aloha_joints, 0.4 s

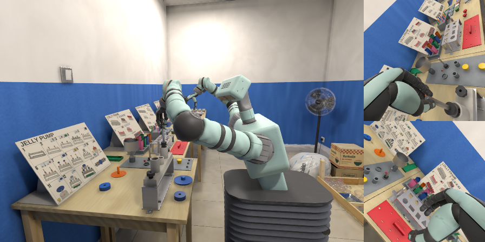R joints 134 116 -75 112 140 -109 59, 434 -392 309, -1 0 -100, 100 8 -1, 39, tips 12 13 105, 18 65 106, 4 65 105. L joints 120 66 -60 105 126 -94 61, 518 74 278, 0 0 -100, -77 64 0, 2, tips 13 -31 104, 18 -47 105, 4 -43 105. Torso joints 120. Base. Camera 286 951 467, 15 -97 -18, -99 -15 -2
[2.090, 1.144, -1.041, 1.838, 2.195, -1.634, 1.066, 0.02, 0.013, -0.031, 0.104, 0.018, -0.047, 0.105, 0.004, -0.043, 0.105, 2.340, 2.027, -1.306, 1.961, 2.445, -1.895, 1.037, 0.49, 0.012, 0.013, 0.105, 0.018, 0.065, 0.106, 0.004, 0.065, 0.105, 0.120, 0.000, 0.000, 0.000]

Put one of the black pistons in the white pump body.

[2.052, 1.150, -1.040, 1.881, 2.143, -1.596, 1.073, 0.00, 0.014, -0.037, 0.102, 0.018, -0.041, 0.103, 0.004, -0.041, 0.104, 2.340, 2.027, -1.306, 1.961, 2.445, -1.895, 1.037, 0.49, 0.012, 0.013, 0.105, 0.018, 0.066, 0.106, 0.004, 0.066, 0.105, 0.120, 0.000, 0.000, 0.000]
